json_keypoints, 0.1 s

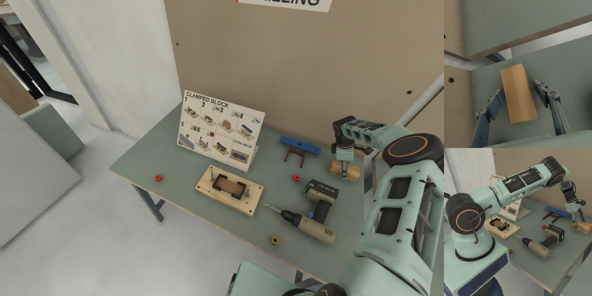R 708 -140 41, 12 -41 -91, -99 -3 -12, 77. Base. Head 26 49. Camera -10 169 772, 59 29 -75, 43 -90 0
{"arm": {"points": [693.3, -90.8, 149.3, 756.4, -138.3, 46.7, 660.1, -140.7, 34.6]}, "base": [0.0, 0.0, 0.000], "head": [0.449, 0.849]}

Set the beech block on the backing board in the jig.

{"arm": {"points": [693.4, -91.2, 149.6, 756.5, -138.0, 46.8, 660.3, -140.8, 34.7]}}
